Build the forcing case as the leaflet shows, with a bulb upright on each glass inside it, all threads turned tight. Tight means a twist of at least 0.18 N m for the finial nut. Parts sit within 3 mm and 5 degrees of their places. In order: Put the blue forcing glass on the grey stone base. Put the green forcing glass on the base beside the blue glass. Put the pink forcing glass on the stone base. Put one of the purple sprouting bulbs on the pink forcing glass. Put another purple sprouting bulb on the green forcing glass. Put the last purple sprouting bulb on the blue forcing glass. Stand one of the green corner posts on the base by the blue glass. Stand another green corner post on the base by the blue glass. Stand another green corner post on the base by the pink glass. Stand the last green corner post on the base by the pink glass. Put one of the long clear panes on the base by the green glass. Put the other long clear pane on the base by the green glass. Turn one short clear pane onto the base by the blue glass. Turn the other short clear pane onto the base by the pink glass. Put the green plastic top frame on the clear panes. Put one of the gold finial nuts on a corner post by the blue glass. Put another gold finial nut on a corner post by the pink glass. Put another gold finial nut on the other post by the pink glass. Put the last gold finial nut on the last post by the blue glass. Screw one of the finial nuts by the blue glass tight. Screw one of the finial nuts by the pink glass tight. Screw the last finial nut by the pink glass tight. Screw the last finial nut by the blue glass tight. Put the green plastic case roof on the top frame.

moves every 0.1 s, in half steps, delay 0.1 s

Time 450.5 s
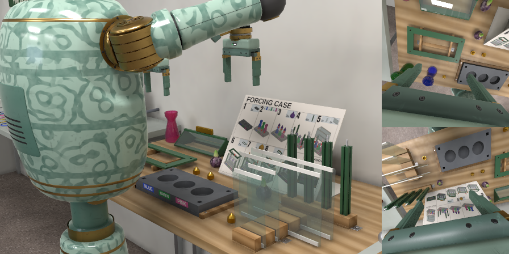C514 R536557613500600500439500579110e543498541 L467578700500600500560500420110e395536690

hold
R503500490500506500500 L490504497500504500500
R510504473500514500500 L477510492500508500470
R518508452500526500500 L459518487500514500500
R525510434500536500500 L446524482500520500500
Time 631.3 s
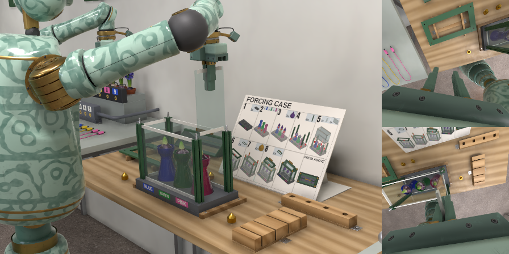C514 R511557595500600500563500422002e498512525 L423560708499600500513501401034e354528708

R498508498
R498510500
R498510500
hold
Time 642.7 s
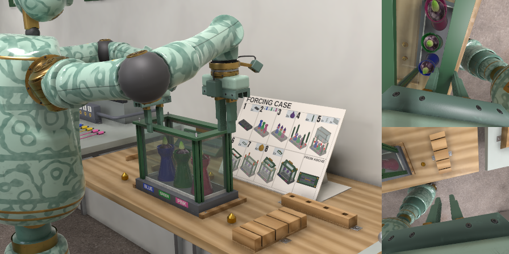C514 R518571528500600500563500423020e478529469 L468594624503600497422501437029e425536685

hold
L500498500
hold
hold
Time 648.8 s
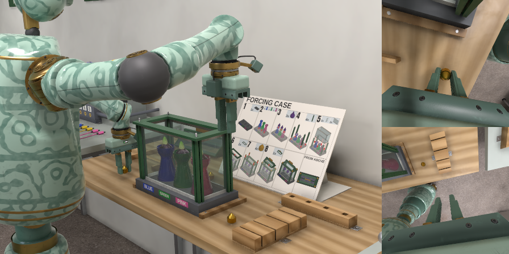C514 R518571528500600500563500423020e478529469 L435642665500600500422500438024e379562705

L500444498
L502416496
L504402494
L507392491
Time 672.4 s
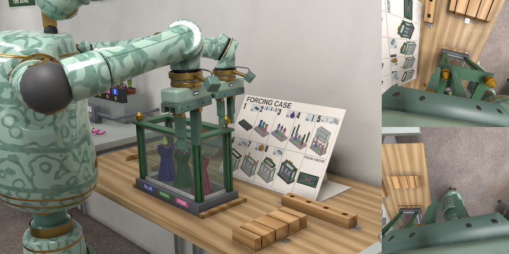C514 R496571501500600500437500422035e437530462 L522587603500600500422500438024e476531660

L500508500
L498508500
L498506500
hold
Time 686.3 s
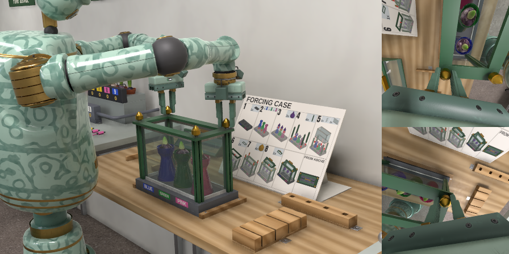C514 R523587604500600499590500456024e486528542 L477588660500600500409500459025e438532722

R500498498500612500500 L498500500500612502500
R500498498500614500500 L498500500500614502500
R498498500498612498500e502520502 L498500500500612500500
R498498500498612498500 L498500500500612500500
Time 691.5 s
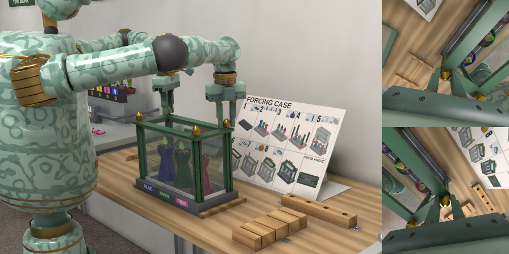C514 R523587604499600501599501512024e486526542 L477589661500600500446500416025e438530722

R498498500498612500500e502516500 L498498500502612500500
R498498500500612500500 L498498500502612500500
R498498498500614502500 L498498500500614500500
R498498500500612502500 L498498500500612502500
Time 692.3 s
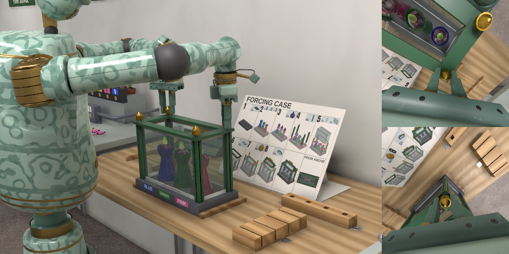C514 R523587604499600501501501400024e486531542 L477589661500600501422499562024e439538722

R498498500500614500500 L498500500500614502500
R498498500498614500504 L498500500502612502500
R498498500500614502500 L498500500502614500500
R498498500500606502500 L500500500500606500500
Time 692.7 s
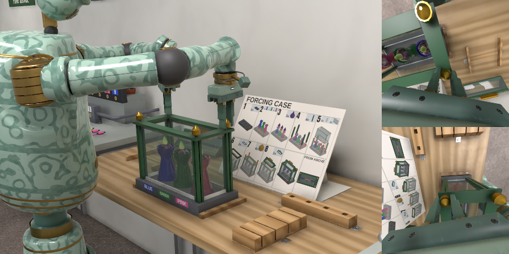C514 R523587604499600501427500432024e487534541 L477589661500600501494499600024e439543721

R500498500500568500500 L500500500500566500504
R498498500498524500510 L498500500500524500510
R498498500e498508502
Re500508502
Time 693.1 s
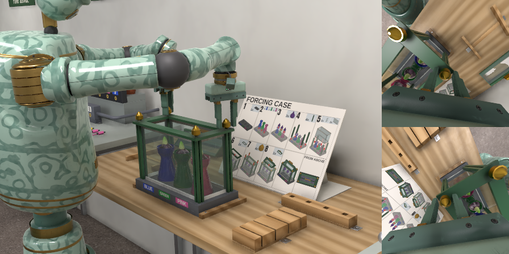C514 R523587604499600501406499467034e487535541 L477589661500600501534499594034e439546721

hold
R500500500500492500500 L500498500502494500500
R500498500502456500500 L500498500500456500500
R498498500502418500500 L498498498500416500500
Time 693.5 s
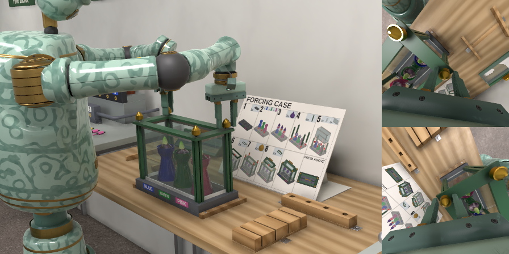C514 R523587604499600501408499461034e487536541 L477589661500600502529498596034e439546721

R498498498500398498500 L498498498500398500500
R498500498500394498500 L500498500500394498500
R500500500500394500500 L500500500500394498500
R500498500502394500500 L498500500500396500500
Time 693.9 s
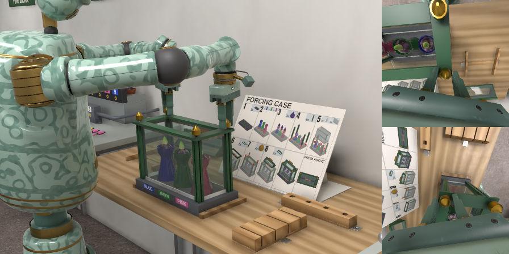C514 R523587604499600501458500409034e487533541 L477589661500600501456499590034e439541722

R498498500502394500500 L498498500500394500500
R498498498502396498500 L500498498500394500500
R498500498500396498500 L500498498500394500500
R500498500500394500500 L498498500500394500500
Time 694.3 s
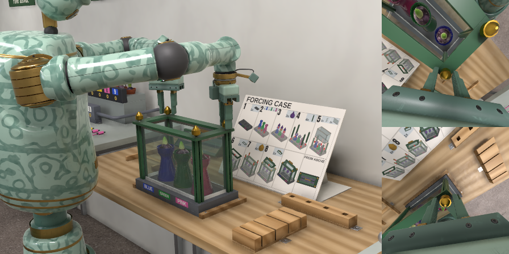C514 R523587604499600501535501406034e486530542 L477589660499600501405499532034e439537722

R500498500500394500500 L498500500500394500500
R500500500502394500500 L498500500500396500500
R500500498502394500500 L500498498500396500500
R500498498502396498500 L500498498500394498500
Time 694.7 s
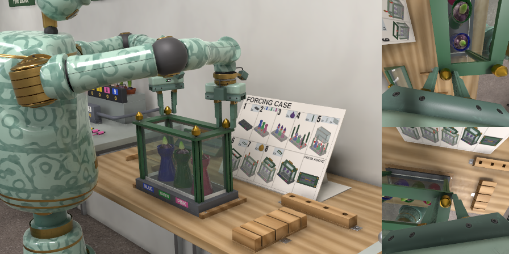C514 R523587604498600500591502459034e486528542 L477589661499600500410500456034e438533722

R498498500502396498500 L500498500500394498500
R498498500500394500500 L498498500500394500500
R498498500500394500500 L498500498500396500500
R500498500502394498500 L500500498500396500500
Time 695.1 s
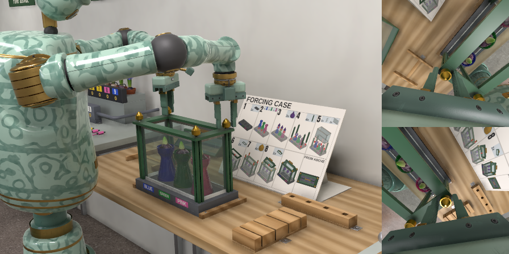C514 R523587604499600500594501535034e486526543 L477589661500600500468501405034e438529722

R500500498502394500500 L500498498500394500500
R500500498500400500500 L498498500500400500500
R498498500500438500500 L498500500500438500500
R498498500500478500500 L500500500500476500500
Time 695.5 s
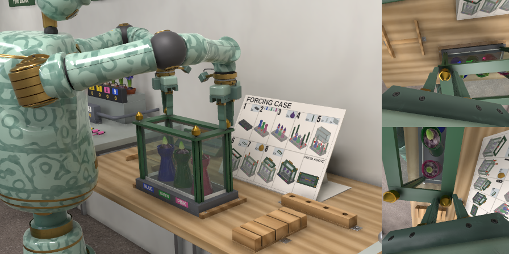C514 R523587604499600501546500589034e485524543 L477589661500600501539501408034e438525721

R500500500500496500500
hold
L498498500
R498498500500500500484 L498498500500502500485
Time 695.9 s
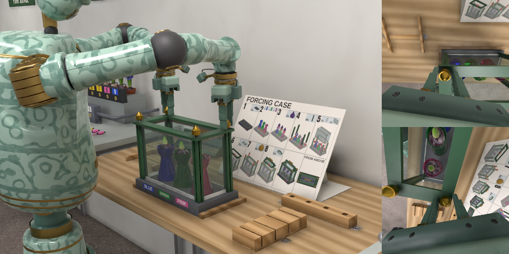C514 R523587604499600501542500591034e485524543 L477589661500600501543501410034e438525721

hold
hold
hold
R500498498500508500500 L498498500500508500494
R500498498500548500493e502510496 L498498500500546500500
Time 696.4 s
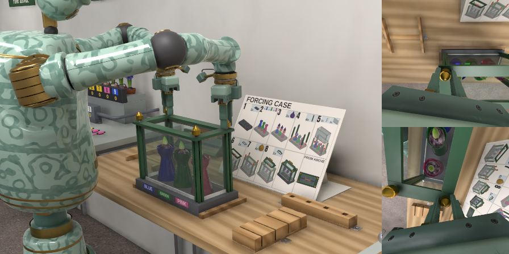C514 R523587604499600501542500591024e485524543 L477589661500600501543501410023e438525721

R498498500500590500504 L498498500500588500500
R498498500500608500500 L498500500500608500500
R498498500498612500500 L498500500500612500500
R498498500498614500500 L498500500500614500500
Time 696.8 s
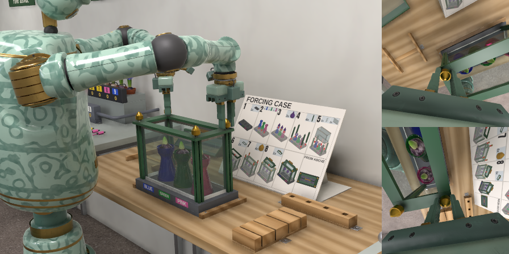C514 R523587604499600501583500556024e486526542 L477589661500600501491501400023e438527722

R498498500500612500500 L498500500500612502500
R498498498500612502500 L498500500500612502500
R498498498500612502500 L498500500502612500500
R498498500500614500500 L498500500502614500500
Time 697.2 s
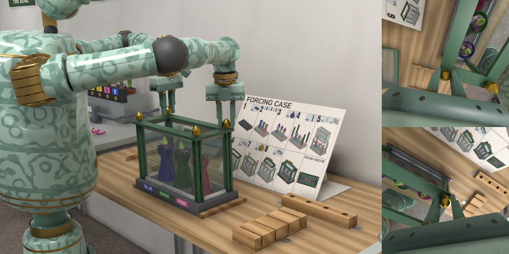C514 R523587604499600501597501476024e486527542 L477589660500600500420500440023e438532722

R498498500500612500500 L498500500502612502500
R498498500500612502500e502514498 L498500502502612502500
R498498500500614502500 L498500502502614502500
R498498500500614502500 L498500500500614502500
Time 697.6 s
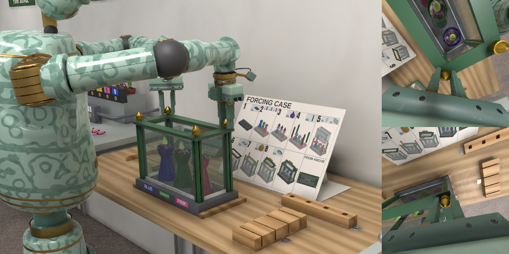C514 R523587604499600501547501412024e486530541 L477589660500600501402500520023e438536722

R498498500500612500500 L498500500500612502500
R498498500500612500500 L498500500502612500500
R498498500500614502500 L498500502502614500500
R498498500500614502500e502520502 L500500502502614502500
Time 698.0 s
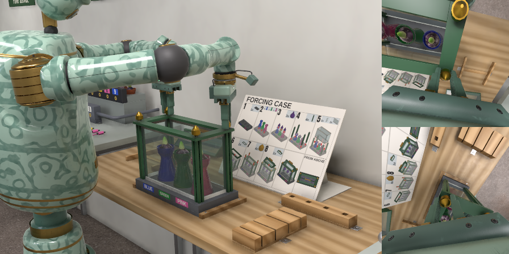C514 R523587604500600501465501406024e486532541 L477589660500600501449500586023e439541722

R498498502500614502500 L500500502502612502500
R498498500500612500500 L498500500502612502500
R498498500500604500500 L498500500502604500500
R500498500500566500500 L498500500502566500500
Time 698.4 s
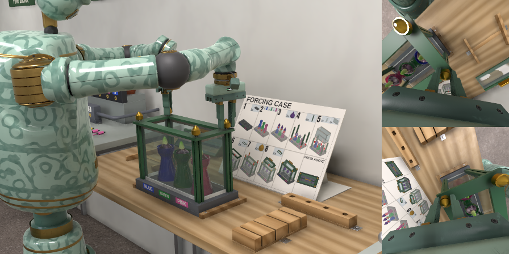C514 R523588604499600501407500463024e487536541 L477589660500600501530499595023e439545721

R500498500500524500510 L498500502502524500511
hold
hold
hold
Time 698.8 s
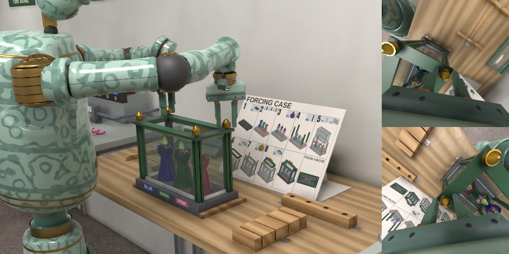C514 R523587604500600501400500493034e487537541 L477589661500600501557499582034e439547721

R498500500500492500500 L500498498500492500500
R498500500500456500500 L500498498500456500500
R498500500500416500500 L498500498500418500500
R500498498500398500500 L498498500500398500500
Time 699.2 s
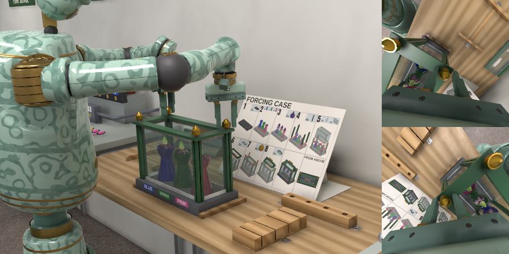C514 R523588604499600501402500479034e487536541 L477589661500600501545499589034e439546721

R500498498500394500500 L500498500500394498500
R498500500500394498500 L500498500500394498500
R498498500502396498500 L498500498500396500500
R500498500502394500500 L498500500500394500500
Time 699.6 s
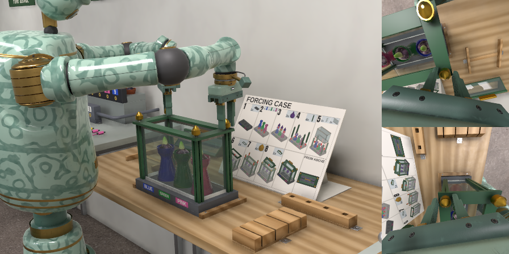C514 R523588604499600501444500417034e486533541 L477589661500600501471499596034e439541722

R500500498500394500500 L500498500500394500500
R498498500500396498500 L500498500500396498500
R498498500500396498500 L498498498500396498500
R498498498500394500500 L498498498500394500500
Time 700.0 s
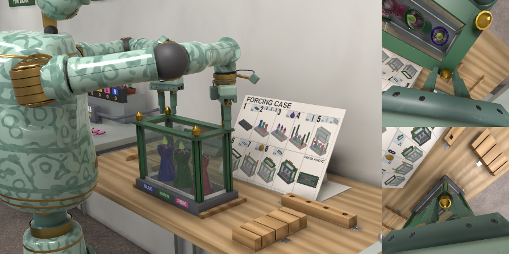C514 R523588604499600501519501402034e486530542 L477589661500600501412499547034e439537722

R500498500500394500500e498496500 L500498500500394500500
R500500500502394500500 L500500500500394500500
R500500500502394500500 L498500500500392500500
R500498498500394498500 L498498498500394500500
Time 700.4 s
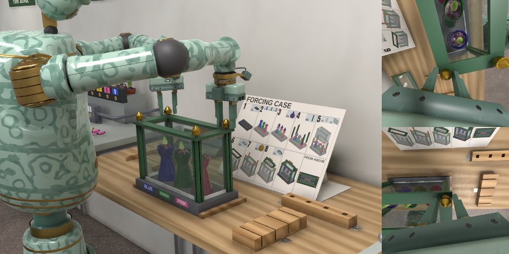C514 R523588604499600501583501444034e486529542 L477589661500600501404500471034e438533722

R498498500500394498500 L498498498500396498500
R498500500500396500500 L500500500500396498500
R498500500500394500500 L500500500500394500500
R500498498500394500500 L500498498500394500500
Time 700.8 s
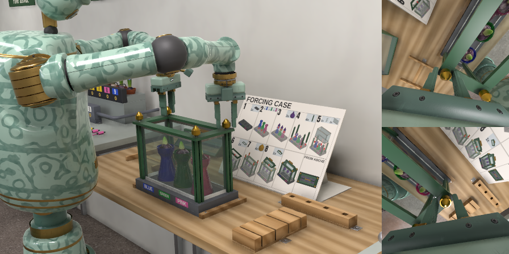C514 R523588604499600500598501519034e486526542 L477589661500600501453501412034e438529722

R500498498502402500500 L498498498500402500500
R500498500502436500500 L498498500500438500500
L498500500498476500500
L500500500
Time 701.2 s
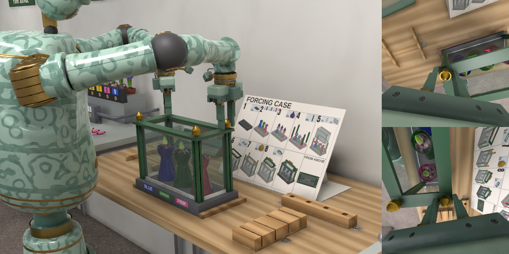C514 R523588604499600501566500575034e485525542 L477589661500600501517501401034e438526721

hold
R498500498500500500484 L500498498502502500484
hold
hold
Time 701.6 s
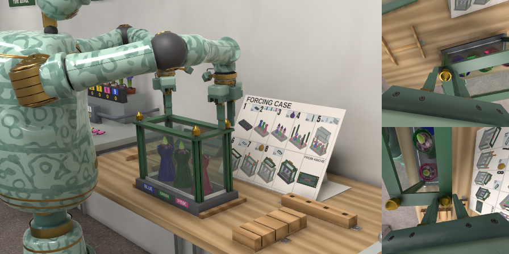C514 R523588604499600501565500576029e485525542 L477589661500600501518501402026e438526721

hold
R500498500500508500500 L498498500500508500500
R500498500498548500493 L498498500500546500494
R498498500498588500504 L498498500500588498500
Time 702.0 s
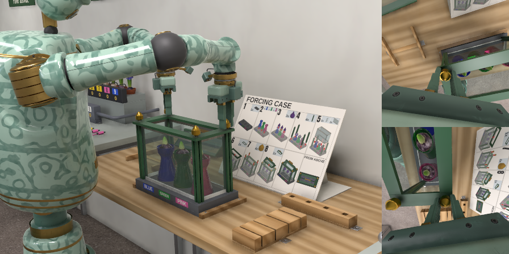C514 R523588604499600501566500575024e485525542 L477589660500600501516501401023e438526721

R498498500500608500500 L498500500498608498500
R498498498500614502500e504516498 L500500500500614500500
R498498498500614502500 L500500500500612500500
R498500500500614502500 L498500500500614500500
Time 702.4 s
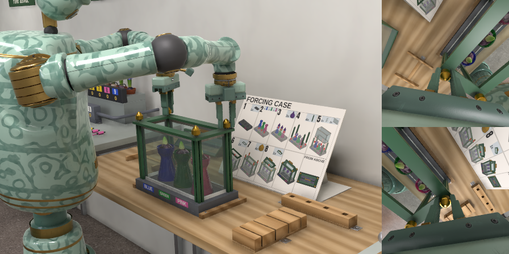C514 R523588604499600501599501512024e486527542 L477589660500600500446500416023e438530722

R498500500500612500500 L498500500500612498500
R498500500500612502504 L498500500500612500500
R498500500500612502500 L500500500500612500500
R498500500500612502500 L498500500500612500500
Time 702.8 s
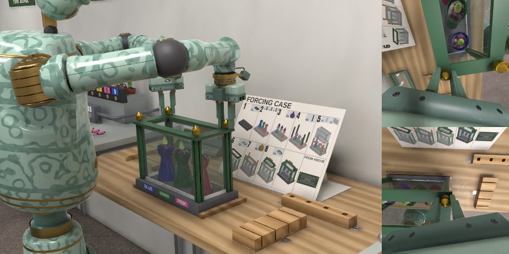C514 R523588604499600501575501434023e486529541 L477589660500600500401500484023e438534722

R498500500500612502500 L498500500500612500500
R498500500500614502500 L498500500500614500500
R498500502500614502500 L498500500500614500500
R498500502500612502500 L498500500500612500500
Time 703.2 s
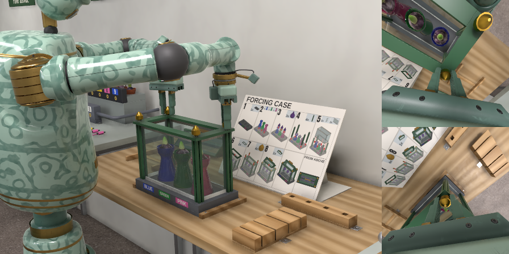C514 R523588604500600501501501400023e486531541 L477589660500600499422500563023e438539722

R498500500502612502500 L498500500500614500500
R498500500502612502500e502522496 L498500500500612502500
R500500500502614502500 L500500500502614502500
R500500500500614502500 L500500500500612500500
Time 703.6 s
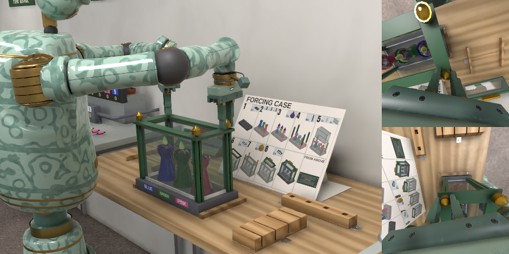C514 R523588604500600501426501432023e487534541 L477589660499600500494500600023e438543722

R498500500500612502500 L498500502500612500500
R498500500500604502500 L498500500500604500500
R498498500500566502500 L498500500500568500500
R498498500500524502511 L498500500502526500511
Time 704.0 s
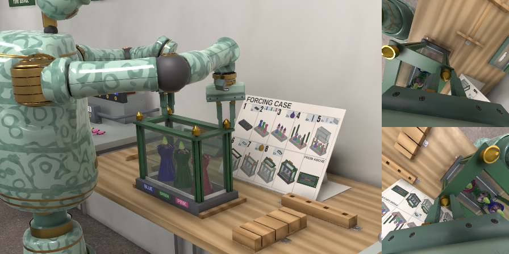C514 R523588604500600501400500507023e487537541 L477589661499600500569501573023e439548721

hold
hold
hold
R500500500500494500500 L500498500500492500500
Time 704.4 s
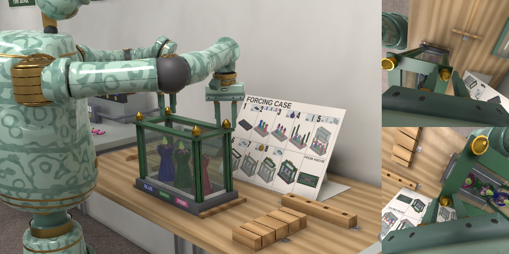C514 R523588604499600501402499518034e487538541 L477589661499600501577500564034e439548721

R500500500502456498500 L500498500500456500500
R498498500502416498500 L500500500500416500500
R498498498500400500500 L500498498500398500500
R498500498500394500500 L498498498500394500500
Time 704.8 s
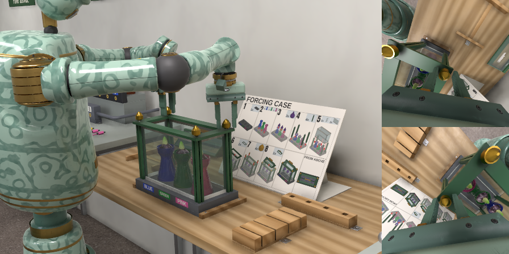C514 R523588604500600502401500487034e487537541 L477589661499600501553500585034e439546721

R500500500500394498500 L498498500500394500500
R498498500500396498500 L498500500500396500500
R498498500500394498500 L498500498500394500500
R498498500500394500500 L500498498500394500500
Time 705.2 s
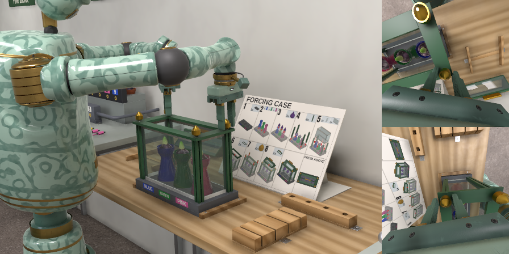C514 R523588604499600501439501421034e486533541 L477589661499600500477500597034e438541722

R500500498500394500500 L500498500500394500500
R500498498502394498500e502496500 L500498500500394500500
R500500500502394498500 L498500500502394500500
R498500500500394500500 L498500498502394500500
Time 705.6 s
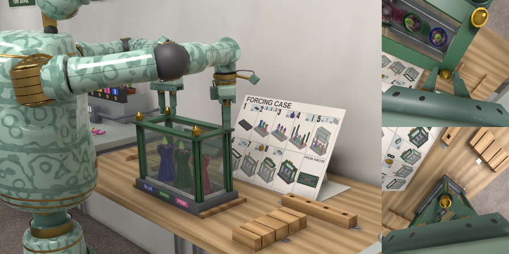C514 R523588604499600501513501401034e486531541 L477589661500600499415500553034e438537722

R498498500500394500500 L500498498500394500500
R500498500500394498500 L500498500500396500500
R500498498502396498500 L498498500500396500500
R498500498502396500500 L498500498500394500500
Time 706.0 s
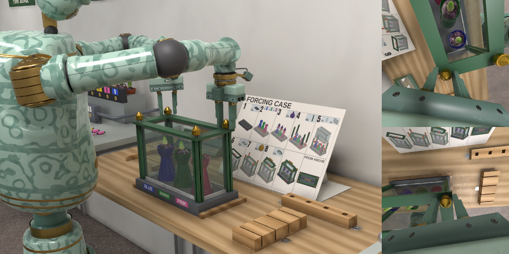C514 R523588604499600501580501439034e486529542 L477589661500600500403500477034e438533722

R500498498500394500500 L500500500500392500500
R500498500500394498500 L500498500500396500500
R500498500500394498500 L498498500500396500500
R498500498500402500500 L498498498500402500500
